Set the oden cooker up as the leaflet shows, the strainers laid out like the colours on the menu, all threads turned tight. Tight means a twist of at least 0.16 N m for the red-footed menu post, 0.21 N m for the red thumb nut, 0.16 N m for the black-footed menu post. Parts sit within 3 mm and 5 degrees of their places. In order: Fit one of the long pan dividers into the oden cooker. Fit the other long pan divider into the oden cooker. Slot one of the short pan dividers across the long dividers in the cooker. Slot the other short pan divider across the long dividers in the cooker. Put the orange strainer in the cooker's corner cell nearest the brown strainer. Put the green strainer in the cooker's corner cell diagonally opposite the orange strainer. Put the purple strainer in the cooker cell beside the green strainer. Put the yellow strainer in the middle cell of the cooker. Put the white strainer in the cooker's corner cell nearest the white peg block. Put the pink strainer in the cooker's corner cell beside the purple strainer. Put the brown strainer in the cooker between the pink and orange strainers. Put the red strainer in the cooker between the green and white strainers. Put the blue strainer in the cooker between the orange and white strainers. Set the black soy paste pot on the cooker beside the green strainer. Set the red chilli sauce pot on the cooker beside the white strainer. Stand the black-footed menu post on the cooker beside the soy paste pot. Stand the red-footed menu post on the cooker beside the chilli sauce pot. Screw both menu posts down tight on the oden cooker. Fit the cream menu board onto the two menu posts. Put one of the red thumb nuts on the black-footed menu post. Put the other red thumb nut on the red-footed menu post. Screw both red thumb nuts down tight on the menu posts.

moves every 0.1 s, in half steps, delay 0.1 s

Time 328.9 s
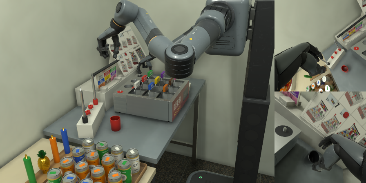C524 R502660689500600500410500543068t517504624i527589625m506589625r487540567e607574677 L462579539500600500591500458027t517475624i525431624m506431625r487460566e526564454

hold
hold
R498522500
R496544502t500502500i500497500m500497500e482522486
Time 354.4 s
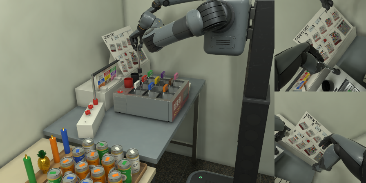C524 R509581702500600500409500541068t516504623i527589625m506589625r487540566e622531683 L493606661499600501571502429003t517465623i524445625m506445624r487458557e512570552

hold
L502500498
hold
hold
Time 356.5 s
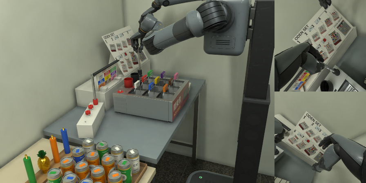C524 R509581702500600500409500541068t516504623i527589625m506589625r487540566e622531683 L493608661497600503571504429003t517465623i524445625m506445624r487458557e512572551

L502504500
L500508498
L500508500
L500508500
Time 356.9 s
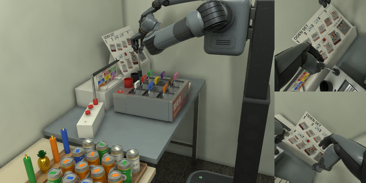C524 R509581702500600500409500541068t516504623i527588625m506589625r487540566e622531683 L493610661497600503571504429003t517465623i524445625m506445624r487458557e513573551

L502506500
hold
L498504500500500500500
hold
hold
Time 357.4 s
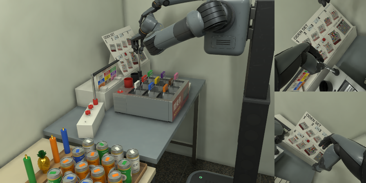C524 R509581702500600500409500541068t516504623i527588625m506589625r487540566e622531683 L493610661496600503570505429003t517466623i524446625m506446624r487458557e513573551

L500504500500534500500
L500504498500570500500e468488464
L498504498500582498500
L498504498500582498500
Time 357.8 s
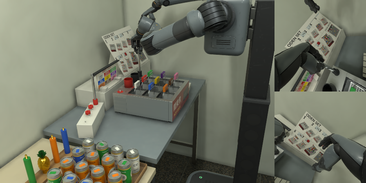C524 R509581702500600500409500541068t516504623i527588625m506589625r487540566e622531683 L494610661498600504536505407003t517466623i524445625m506446624r487458557e508570546

L498504498500582500500
L496504498500582500500
L494504498498584500500
L494504498500578500500
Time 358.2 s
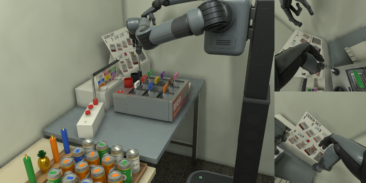C524 R509581702500600500409500541068t516504623i527588625m506589625r487540566e623531683 L494610660500600504475504403003t517465623i524445625m506446624r487458557e507563550

L496504500502548498500
L498504500500518498500
hold
hold
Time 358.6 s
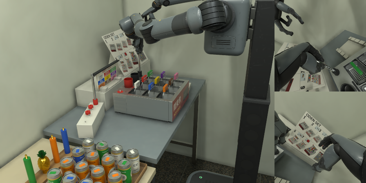C524 R509581702500600500409500541068t516504623i527589625m506589625r487540566e622531683 L494610660502600504454505411003t518465623i524445625m506446624r487458557e510560555

L500500500
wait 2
L498500500t501477491i499513494r500499499
L500498500
hold
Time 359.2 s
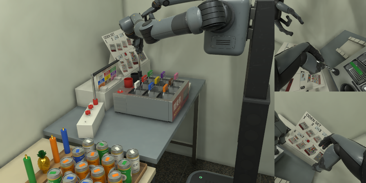C524 R509581702500600500409500541068t516504623i527588625m506589625r487540566e622531683 L494610660502600504455505411003t517465623i524445625m506446624r486457556e509560555

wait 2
Lt501479492m500510494
L500502500t500489497i500506498m500505498
L498504500t500501500i500499500m500500501
Lm500499500
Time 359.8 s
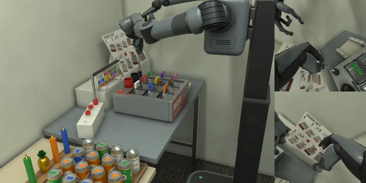C524 R509581702500600500409500541068t516504623i527589625m506589625r487540566e622531683 L494610661502600504455505411004t517466623i524445625m506446624r486457556e510560555

Lt500501500i500499500m500498500
L498504500t500502500i500498500m500498500
Lt500503500i500497500m500497500
Lt500509500i501488500m500488500r500502504
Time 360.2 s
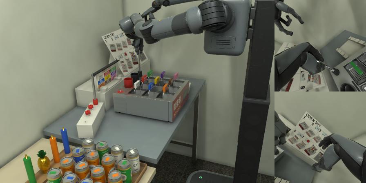C524 R509581702500600500409500541068t516504623i527588625m506589625r487540566e622531683 L494611661502600504455505411010t517469623i524442625m506443625r486457556e510560555

Li501486499r500501505
Lt499504501i501492500r500501505
Lt499500500i500498500m500497500r500501506
L500500500r500501505
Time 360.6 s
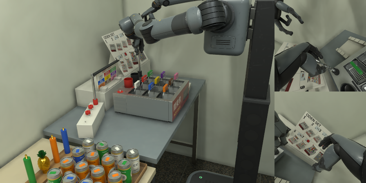C524 R509581702500600500409500541068t516504623i527588625m506589625r487540566e622531683 L494611660502600504455505411029t517476624i526430625m506432625r487459561e510560555

Li500501500r500501504
hold
hold
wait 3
R498488492500488500500t500504500i500496500m500497500 L500466500
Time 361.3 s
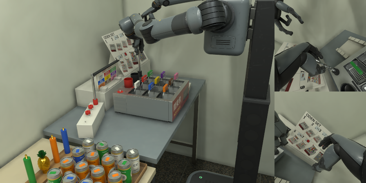C524 R509581702500600500409500541068t516504623i527588625m506589625r487540566e622531683 L494611661502600504455505411027t517475623i526431625m506431625r487460566e510560555

R494480480502474500500t500510500i499490500m500491500 L496434496500498500500
R488490464504454500500t500513500i499487500m500488500 L480420476500486500500
R482506450506434500500t500512500i499488500m500488500 L462426454500472498500
R476514442508422498500t500510500i499490500m500488500 L446460436498462498500
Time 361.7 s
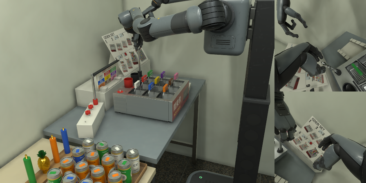C524 R508580697500600503401499515047t516515624i526577625m506579625r487540566e621531684 L491597657501600504461504408027t517475623i526431625m506431625r487460566e503557547

R476518442510418496500t500508500i500495500m500494500 L436498426498456498500
R476520442508416496500t500502500i500497500m500496500 L432516424498452498500e471516412
R476520442508416494500t500503500 L432516424498452498500e478512416
R478518442510416492500i500497500m500497499 L436514424498452498500
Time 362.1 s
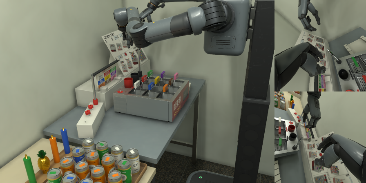C524 R502583684499600509411503455031t516523624i526570625m506570625r487540566e610539685 L476596641501600503495504400027t517475623i526431625m506431625r487460566e497560529

R480518440510416492500t500501500i500499500m500499500 L436516424498452498500
R478518440510418490500t500501500e416524488 L434514424498452500500
R478520440510418488500m500501500e406518481 L434516422498452500500
R478518444510420488500e410516475 L434516424498452498500
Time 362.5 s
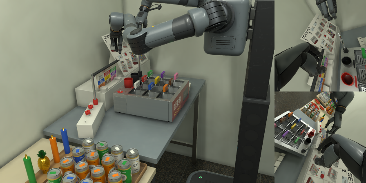C524 R497588671498599516455513412028t517524624i525569625m506569625r487540566e592545683 L462599625500600503532502405027t517475623i526431625m506431625r487460566e496563514

R480518446510424488500e414508470 L432516424498452498500
R484516456508440488500 L434516424496452500500
R488512470506456492500 L434514424496452500500
R494518482504474496500 L436512426498452500500
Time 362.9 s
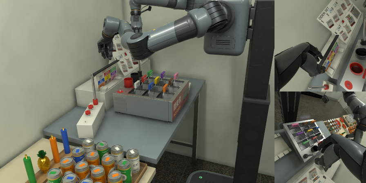C524 R493591661497598521506521403028t517525624i525569625m506569625r487540566e576547677 L446602608501600501564500423027t517475623i526431625m506431625r487460566e497565505

R498520494502490498500 L438514426498454502500
R500514498 L440514430498456502500
L446516440498460500500
R500500500 L466520462498476500500
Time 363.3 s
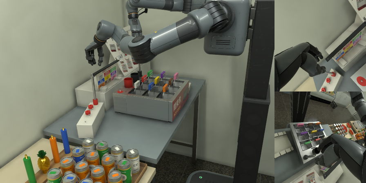C524 R492595659497597522514523404028t517525624i525569625m506569625r487540566e574548676 L432605592500600501587500450027t517475623i526431625m506431625r487460566e498566500

L486522482498490502500e502502496
L498514496
hold
L502500502500500500500
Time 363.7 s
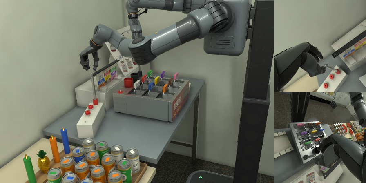C524 R492595659497597522514523404028t517525624i525569625m506569625r487540566e574548676 L429609588500600500590500457027t517475623i526431625m506431625r487460566e498567500

L500500500
hold
hold
hold
L500518502
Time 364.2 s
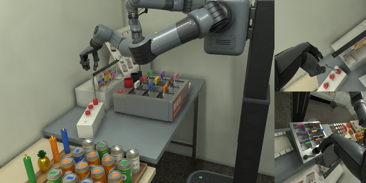C524 R492595659497597522514523404028t517525624i525569625m506569625r487540566e574548676 L429609588500600500590500457027t517475623i526431625m506431625r487460566e498567500

L500538502
L502546502
L500544498t500499501i500503500m500503500
L500542498t500496501i500505500m500505500
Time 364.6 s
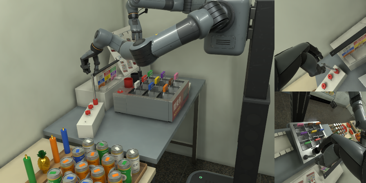C524 R492595659496597522514523404028t517525624i525569625m506569625r487540566e574548676 L429617589500600500590500457027t517475623i526431625m506431625r487460566e500570501

L502534500m500505500
L502520500t500494500i500505500m500506500
Lt500494500i500505500m500506500
L500500500t500494500i500505500m500506500
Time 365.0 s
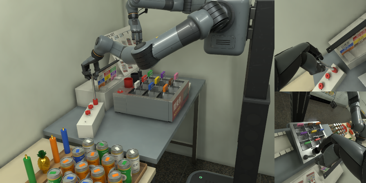C524 R492595659496597522514523404028t517525624i525569625m506569625r487540566e574548676 L429623589500600500590500457015t517470624i525437625m506438625r487460566e500572501

Lt500494500i500505500m500506500
Lt500494500i500505500m500506500
Lt500497499i500501500m500501499
Lt501488496i500505498m500505497r500500499
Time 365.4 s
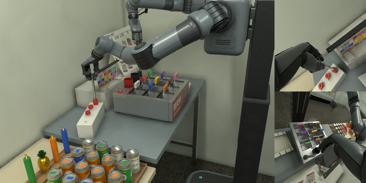C524 R492595659496597522514523404028t517525624i525569625m506569625r487540566e574548676 L429623589500600500590500457007t516466625i524442625m506444626r487460566e500572501

Lt503478491i499509496m500509494r500500497
R500504500 L500494500t503473488i499513494m500513493
R500522502 L506466502t503475489r500500497
R500544504 L518434506i499514495r500500497
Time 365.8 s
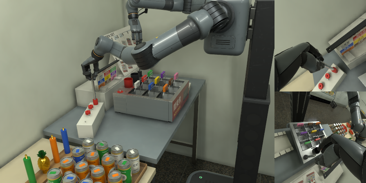C524 R492596659496597522514523404028t517525624i525569625m506569625r487540566e574549676 L429622589500600500590500457003t517462623i525441624m506444624r487460564e500572501

R500550502 L550424518r500500497e492476484
R502548500t500503500i500497500m500497500 L584432528i499515494r500500497e496484484
R502544500t500505500i500495500m500495500 L604450533e500498492
R502540500t500505500m500495500 L610464535r500499497e502506502
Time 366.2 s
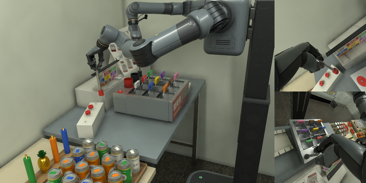C524 R492606660497597522514523404025t517526624i525567625m506568625r487540566e574553675 L442608593499600500590501457003t517462623i525441625m506444624r487460560e499569498

R500524500t500505500i500495500m500495500 L604474533e502508508
Rt500504500i500495500m500495500 L588482529e500506514
Rt500504500i500495500m500495500 L558500520r500499499
Rt500504500i500500499m500495500 L528512508
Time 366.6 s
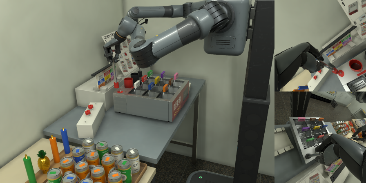C524 R492611660497597522514523404013t517532624i525562625m506561625r487540566e574554674 L463603600499600500590501457003t517462623i525441625m506445624r487459557e500570500

Rt500505500i500501500m500495500 L508512502
Rt500505500m500495500
Rt500499500m500495500
Rt500503499i500497499m500499499
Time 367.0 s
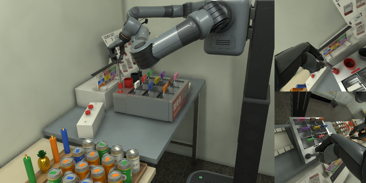C524 R492611660496597522514523404007t517536624i525563625m506555625r487540566e574554675 L464605600500600500590500457003t517462623i525441625m506445624r487458557e500571500

Rt501509497i500494498m500499498r500500499
Rt501511496m500498498r500500497
Rt501510497
Ri500494498r500500497
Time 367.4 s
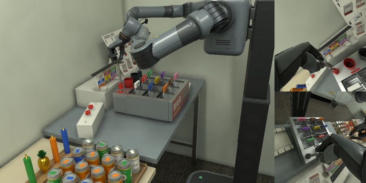C524 R492611660497597522514523404004t516537623i525562625m506554624r487540564e574554675 L464605600500600500590500457003t517462623i525441625m506445624r487458557e500571500

Rt502509497r500500497
hold
Rt502510497r500500497
hold
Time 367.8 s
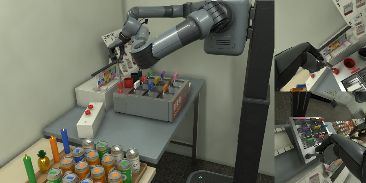C524 R492611660497597522514523404004t516537623i525562624m506553623r487540561e574554674 L464605600500600500590500457003t517462623i525441625m506445624r487458557e500571500

Rr500501497
R502498496i499493498
Rt502511496r500501498
Rt502512496r500501499
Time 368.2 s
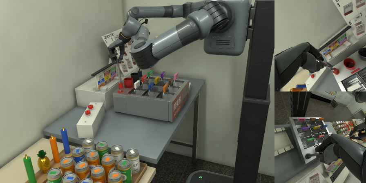C524 R492611660496597522514523404004t516537623i525562624m506553623r487542557e574554675 L464605600500600500590500457003t517462623i525441625m506445624r487458557e500571500

Rt502513496m500498499r500501499
hold
Ri499493498 L504500496502500504500
L508506492504500510500
L508508490504500510500
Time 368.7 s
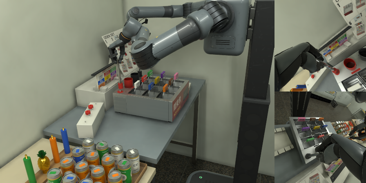C524 R492611660496597522514523404004t516537623i525562625m506553623r486543557e574554675 L465606600496600501590504457003t517462623i525441625m506445624r487458557e501572498

hold
hold
hold
hold
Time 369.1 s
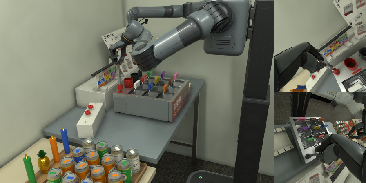C524 R492611660496597522514523404004t516537623i525562625m506553623r486543557e574554675 L465606599494600502590506457003t517462623i525441625m506445624r487458557e501573497

hold
hold
hold
Rt503513496i499492498m500499500
hold
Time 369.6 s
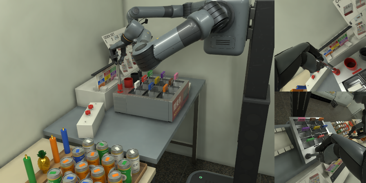C524 R492611660496597522514523404004t516537623i525562625m506553623r486543557e574554675 L465606599494600502590506457003t517462623i525441625m506445624r487458557e501573497

L504496498i499516494m500511495r500499500
hold
hold
Lt502477490
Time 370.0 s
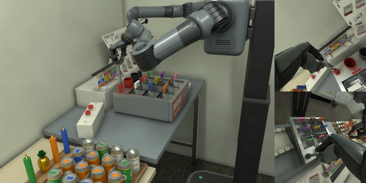C524 R492611660496597522514523404004t516537624i525561625m506553624r486543557e574554675 L466606599494600502590506457003t517462623i525441625m506445624r486457557e501573497

L500498498
hold
L500504498500500502500
L500508498500500504500
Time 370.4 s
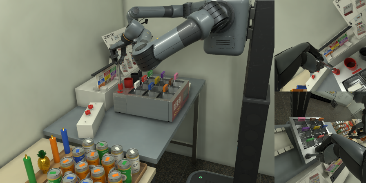C524 R492611660496597522514523404004t516537624i525561625m506553624r486543557e574554675 L465607599494600502590507457003t516462623i525441625m506445624r486457557e502573497

L502510498
L502510498
L502510498
L502510500
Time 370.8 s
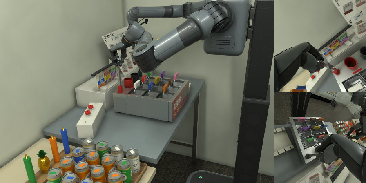C524 R492611660496597522514523404004t516537624i525561625m506553624r486543557e574554675 L465609599492600502590508457003t516462623i525441625m506445624r486457557e502574497

hold
hold
Ri499492497m500500501
hold
R500498496500508500500t503517494i499490497m500498499 L502500496500506500500t504475489i498519492m500513493
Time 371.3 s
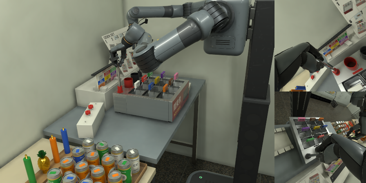C524 R492611660497597522514523404004t516537624i525561625m506553624r486543557e574554675 L465610599492600502590508457002t516462623i525441625m506444625r486457557e502574497

R500498498500546500500t504526488i499485494m500493496r500500501 L502502496500536500500t504472487i498520491m500515492
R500500498502588500500t506532484i499482493m500491494 L502502494500566500500i498521491
R500498498502608500500t507532484i498481492m500492496e556494528 L500500494500580500500
R498498498500612500500m500496498r500500499 L500500494500582500500
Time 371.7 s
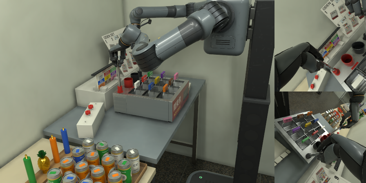C524 R492611660510597521462523411000t514539622i525561624m506548621r486543557e582554678 L465610599493600504565508425002t516462623i525441625m506445624r486457557e502569489

R498500498500610502500i498480492m500498500 L498500494502582498500
R498500498502610502500 L498502494500582498500
R498500498502612502500 L496502494500582500500
R498500500502612502500t510531484 L496500496500582500500
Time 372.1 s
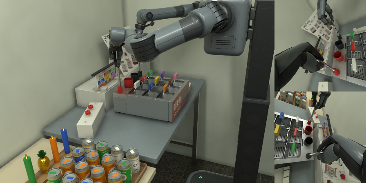C524 R493611660522597507408523468000t514539623i525561624m506548622r486542556e592553682 L465610599497600507509507401002t517462623i525441625m506445624r486457557e499559488

R496500500502612500500 L494500496500582500500
R496500500504612500500 L496500498500584498500
R498500500504612500500 L496500498500584498500
R498500500502612500500e468520486 L496500498500586498500
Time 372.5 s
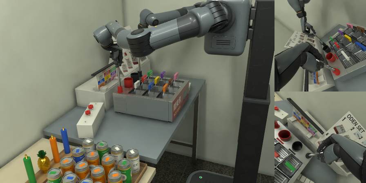C524 R493611659520597489415523547000t514539623i525561625m506548622r486542556e592557681 L464610599502600508449508414002t516462623i525441625m506445624r486457557e495559502

R498500502502612500500t510531485i498481492m500492494 L498500500500584500500
R498500502504610500500t508524490i499485495m500494496 L498500502498582500500t503478491i499516493m500511494
R500500500504612498500t503509497i500495498m500499499e446524472 L498500502498584500500t501492497i500505498m500504498
R500500500502604498500t500499500i500501500m500502501e444512472 L498500500498578502500t500501500i500499500m500499500
